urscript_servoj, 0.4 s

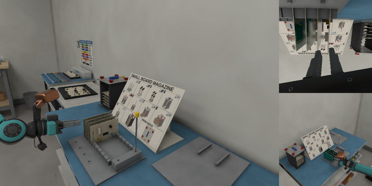R joints 31 -19 142 -43 -32 21, 562 -211 102, 97 -17 -14, 14 96 -24, 18. Base. Camera 268 -825 463, 72 61 -32, 66 -75 4
servoj([0.5460, -0.3343, 2.4846, -0.7430, -0.5571, 0.3587])
rq_move(214)
set_base([0.000, 0.000, 0.0000])

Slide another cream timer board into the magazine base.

servoj([0.7519, -0.2873, 2.4369, -1.0637, -0.6789, 0.8472])
